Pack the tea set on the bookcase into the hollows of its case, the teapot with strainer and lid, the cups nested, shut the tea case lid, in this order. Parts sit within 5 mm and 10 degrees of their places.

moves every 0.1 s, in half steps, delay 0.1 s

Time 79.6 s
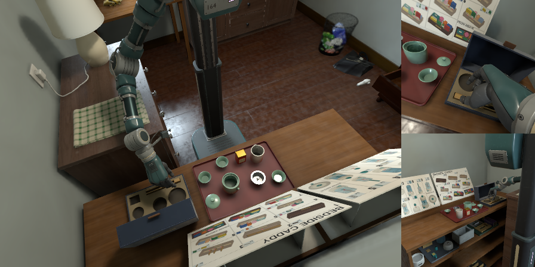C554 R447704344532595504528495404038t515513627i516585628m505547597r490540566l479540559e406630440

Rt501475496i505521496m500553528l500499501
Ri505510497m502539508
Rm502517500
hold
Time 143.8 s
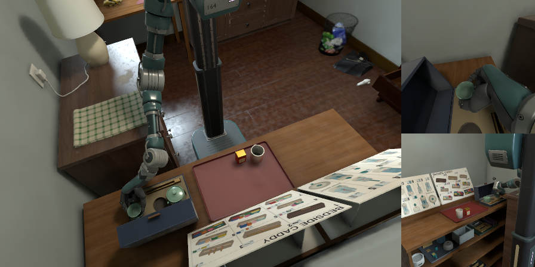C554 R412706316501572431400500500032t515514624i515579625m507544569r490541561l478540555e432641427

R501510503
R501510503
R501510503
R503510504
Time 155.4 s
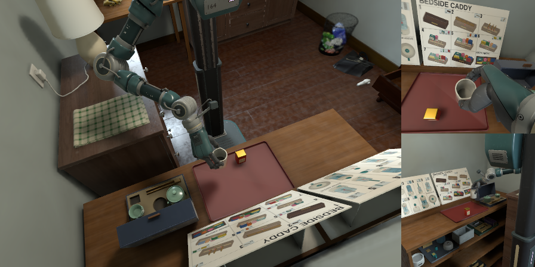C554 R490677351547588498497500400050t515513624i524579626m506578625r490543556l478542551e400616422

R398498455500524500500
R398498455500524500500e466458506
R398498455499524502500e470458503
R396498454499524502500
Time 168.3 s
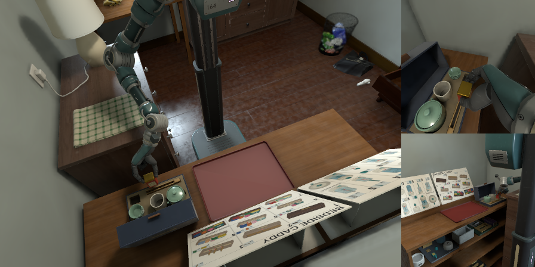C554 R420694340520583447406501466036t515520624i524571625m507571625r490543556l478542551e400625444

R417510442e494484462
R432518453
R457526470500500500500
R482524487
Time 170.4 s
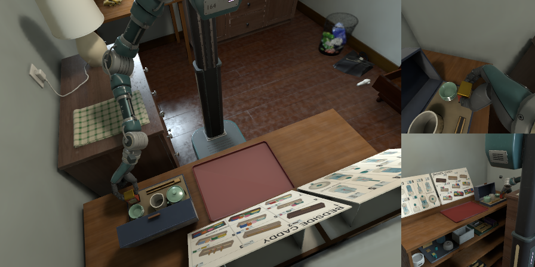C554 R404702330520582447406501466036t515520624i524571625m507571625r490543556l478542551e402626437

R501510503
R501510503
R501498503
hold
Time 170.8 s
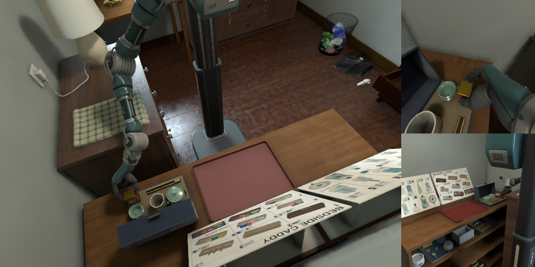C554 R404704330520582446406501466036t515520624i524571625m507571625r490543556l478542551e403627437

hold
hold
hold
R503496504
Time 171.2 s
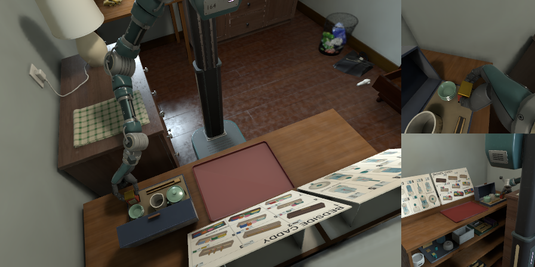C554 R404703330520582447406501466036t515520624i524571625m507571625r490543556l478542551e403627437

R501494503
R502486501
R501480503
R503484504
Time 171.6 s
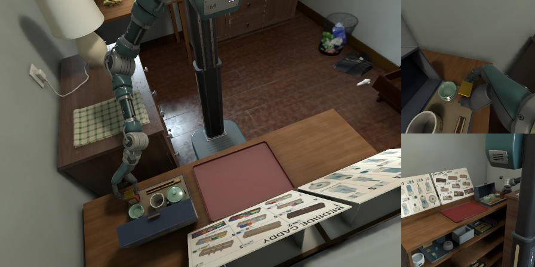C554 R404702329520582446406501466036t515520624i524571625m507571625r490543556l478542551e402626438

hold
hold
hold
R502498501502500501500
R502500501
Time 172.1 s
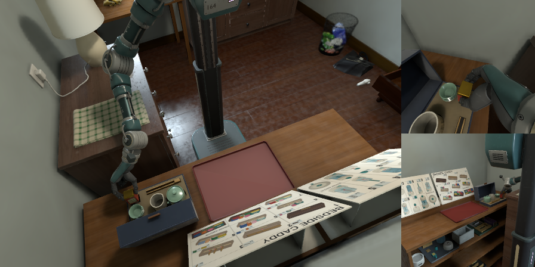C554 R404701330520582447406501466036t515520624i524571625m507571625r490543556l478542551e402625438

R500500500504500502500
R501500503505500503500
R501498503505500503500t499510498
R502500501504500502500
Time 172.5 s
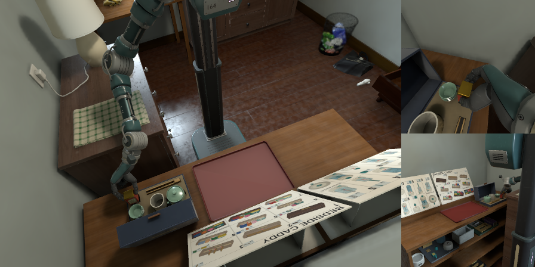C554 R404701330519584449406501466036t515520624i524571625m507571625r490543556l478542551e402625436

R502500501504500502500
R502500501504500502500
R502502501504500502500
R501506503
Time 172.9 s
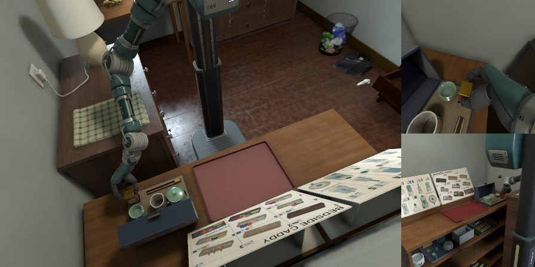C554 R405701329518586451406501466036t514520624i524571625m507571626r490543556l478542551e402625435

R503510504
R503510504t502511498
R501510503
R501512503
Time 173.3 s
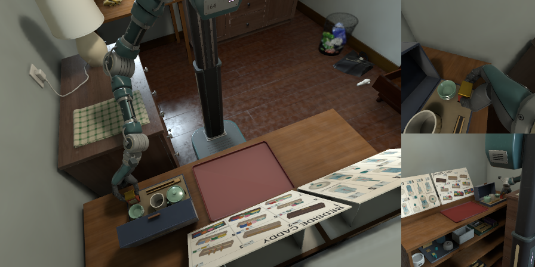C554 R405703329518586452406500466036t514520624i524571625m507571626r490543556l478542551e403626435

R502496501
hold
hold
hold
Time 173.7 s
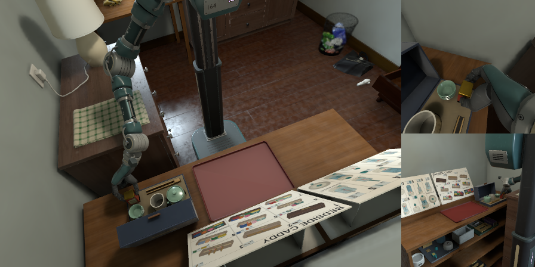C554 R404703329518586452406501466036t515520624i524571625m507571626r490543556l478542551e403626435

hold
hold
R503488504
R503478504
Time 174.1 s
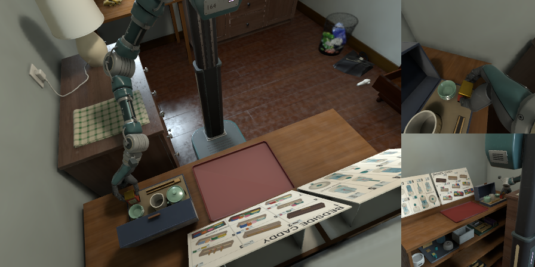C554 R405703329518586452406501466036t515520624i524571625m507571626r490543556l478542551e403626435

R501480503
hold
hold
hold
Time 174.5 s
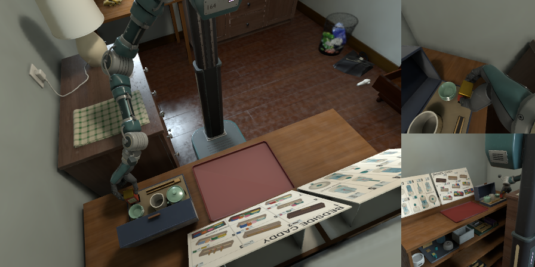C554 R405700329518586452406501466036t515520624i524571625m507571626r490543556l478542551e402625435

R501498503502500501500
R501498503504500502500
R502500501504502502500
R502500501504502502500
R504500502504502502500
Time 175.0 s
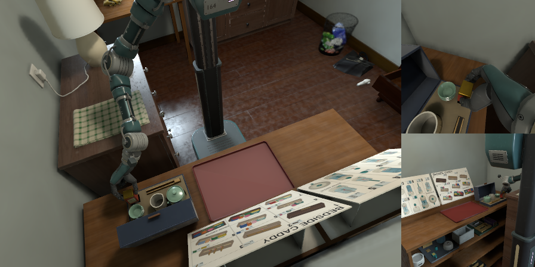C554 R405701329517587454406501467036t515520624i524571625m507571626r490543556l478542551e402625434

R501500503504502502500
R501502503504502502500
R501500503504502502500
R502500501504502502500t500510498
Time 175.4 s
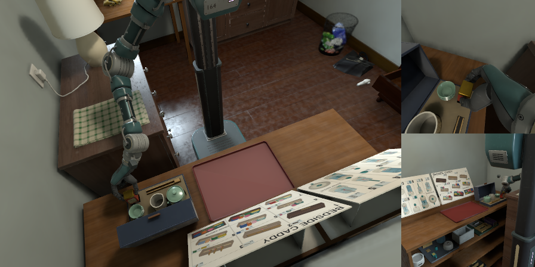C554 R405701329515589456405500468036t515520624i524571625m507571626r490543556l478542551e403625433

R502500501504502502500
R502500501504502502500
R503500504504500502500
R503504504504500502500
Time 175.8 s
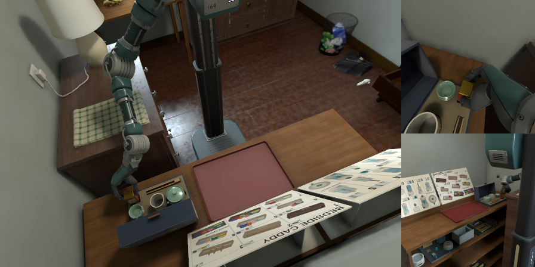C554 R405702329514590459405500469036t515520624i524571625m507571626r490543556l478542551e404626432

R501508503
R501510503
R501510503
R501510503
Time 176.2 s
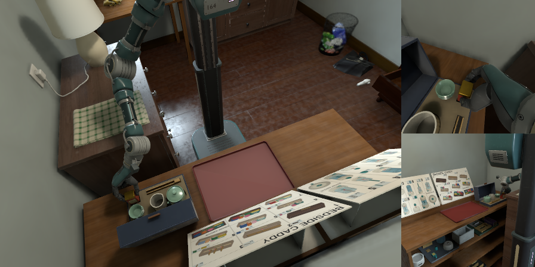C554 R405704329513591460405500469036t515520624i524571625m507571626r490543556l478542551e405627431

R501510503
R501510503
R501510503
R501510503
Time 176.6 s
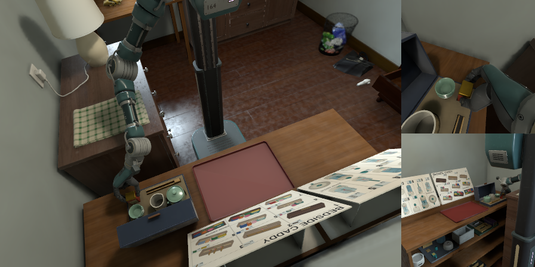C554 R405707329513591460405500469036t515520624i524571625m507571626r490543556l478542551e407628431

R501506503
hold
hold
Rt500509499i500496499m499495499
R501496503t500504500i500499500m500498500
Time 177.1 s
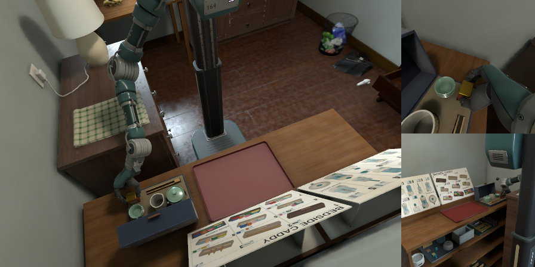C554 R405708329513590460405500469036t515520624i524571625m506571626r490543556l478542551e407628431

Rt500499500i500501500m500501500
R501494503t500499500
Rt500498500i500502500m500502500
R501492503t500498500i500503500m500502500
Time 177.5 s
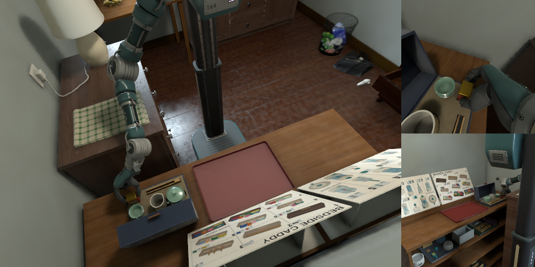C554 R405707329513590460405500469040t515518624i524572625m507572626r490543556l478542551e407628431

R503480504t500498500i500503500m500503500
R504464502i500503500m500504500r500499502l500499501e480482499
R512458495t501500500r500498506l501498505
R520462487m500502499r500499504l500499503
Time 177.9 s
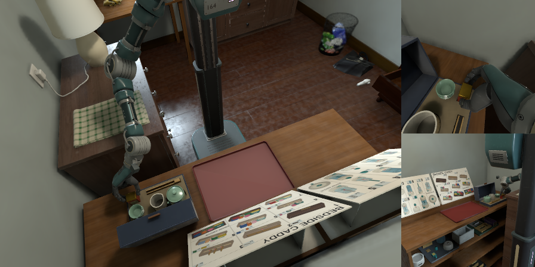C554 R405702329513590460405500469045t515516624i524576625m507577626r490542558l478541553e404625431

R518476491i500501500r500497504l501499506
R508488497r500498504
Rl501499504
hold
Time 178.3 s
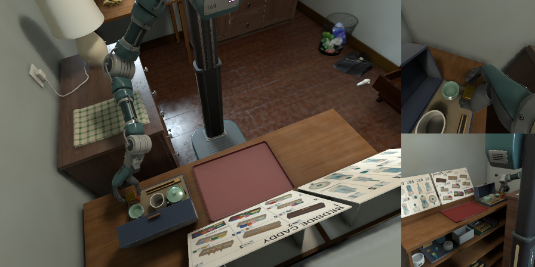C554 R408699327513591460405500469045t515517624i524577625m507577625r490539564l479539559e404625430

Rr500500502
Rt500497501i499504501m499495498
Rt500488502i497514502m498483489r500501501
Rt500479500i495523500m499470471r500501501
Rt500476498i493523497m500475461
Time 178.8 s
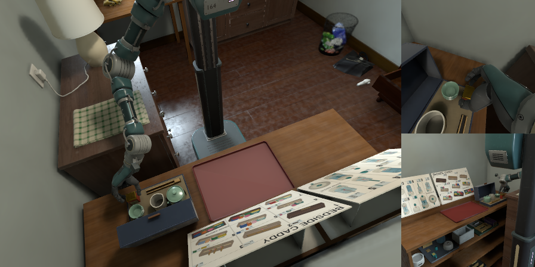C554 R407699327513591460405500469052t515509626i522587627m505565617r490540565l479539559e404625430

Rt500483497i494514496m502485463
Ri496506498m501495482
Rm501498493
Rm500500497
